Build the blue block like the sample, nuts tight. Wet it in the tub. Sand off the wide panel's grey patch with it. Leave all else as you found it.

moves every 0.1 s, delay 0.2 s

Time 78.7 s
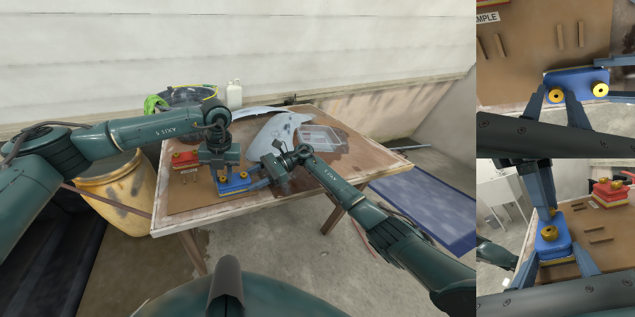C540 R507602340410533472470500595055e589590289 L490593335500600500599500513034e421543304

L500500500499443501500
L500500500499443501500
L500500499500444500500
L500500499500444500500
L500500500499447500476
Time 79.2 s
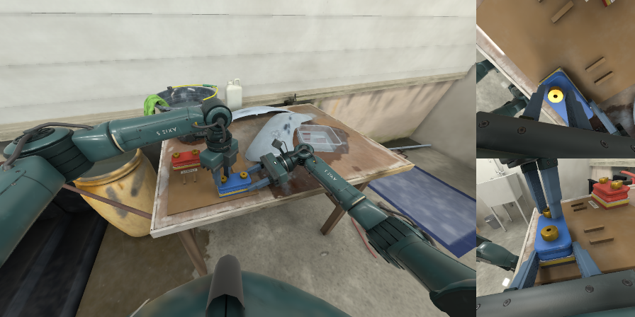C540 R507602340410533472470500595055e589590289 L490593335500600500539500592034e421544304

L500500500499466500500
hold
L500500500500498500500
L500500500500504500500
L500500500500523500500
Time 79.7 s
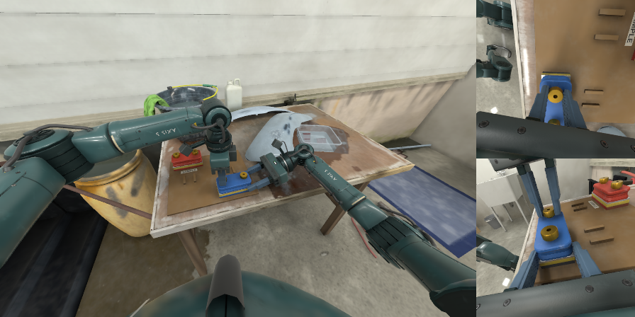C540 R507602340410533472470500595055e589590289 L490593334500600500490500599023e421544304

L500500500501544500500
L500500500501555500500
L500500500501556500500
L500500500501556500500e500496500
L500500500501556499500
